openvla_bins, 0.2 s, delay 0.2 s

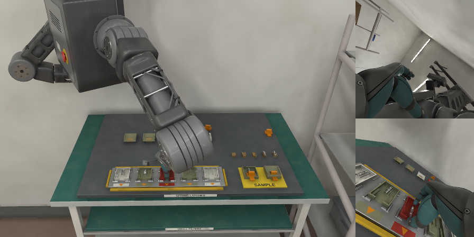R -41 212 1191, 0 79 61, 0 -61 79, 22, tips 15 20 125, 15 73 126, 6 43 72, -10 40 64. L -240 -334 1179, -24 -55 -80, -97 13 21, 96, tips 15 12 123, 21 -106 124, 4 -106 125, -13 -107 122. Base. Camera 873, 0 -84 -54

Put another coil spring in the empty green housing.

128 128 127 134 128 128 59 128 128 128 128 128 128 128 128 128 128 128 128 128 128 128 128 128 128 255 128 128 128 128 128 128 128 128 128 128 128 128 128 128 128
